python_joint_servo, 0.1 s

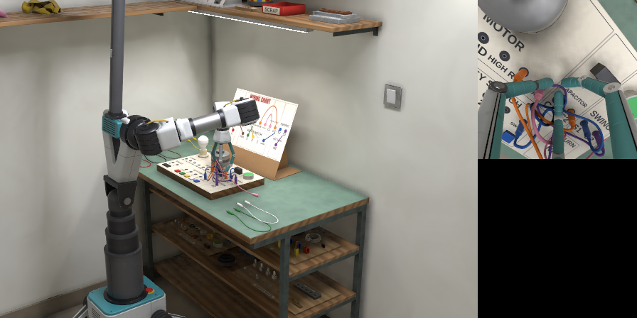R joints 111 27 -112 95 -78 75 -40, 521 -27 869, 0 0 -100, 24 -97 0, 15, tips 0 -14 199, 11 7 199, -11 9 200. Torso joints 279. Base. Camera -1108 -2290 1935, 57 75 -34, 79 -61 0
arm.servo_j([1.935, 0.466, -1.949, 1.657, -1.353, 1.305, -0.702])
arm.gripper.move(0.015)
arm.move_thumb(0.000, -0.014, 0.199)
arm.move_index(0.011, 0.007, 0.199)
arm.move_middle(-0.011, 0.009, 0.200)
torso.move(0.279)
base.move(0.000, 0.000, 0.000)

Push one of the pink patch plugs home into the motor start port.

arm.servo_j([1.932, 0.465, -1.950, 1.657, -1.358, 1.299, -0.696])
arm.gripper.move(0.014)
arm.move_middle(-0.013, 0.004, 0.200)
